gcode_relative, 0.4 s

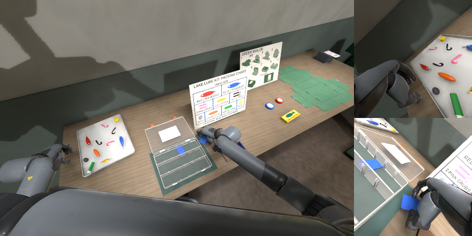R 494 -124 12, 1 2 -100, 73 68 2, 17, tips 17 23 107, 26 69 109, 6 44 66, -13 41 59. L 282 572 98, 4 2 -100, -87 -50 -4, 34, tips 17 -21 123, 26 -72 124, 6 -72 124, -13 -40 66. Base. Head 6 54. Camera 123 8 729, 58 6 -81, 10 -99 0

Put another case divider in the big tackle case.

T1 G91 G1 X-7.7 Y-5.3 Z0.8 A0.0 B0.0 C-2.0 S2.5
T2 G91 G1 X0.0 Y0.0 Z0.0 A0.0 B0.0 C0.0 S34.2
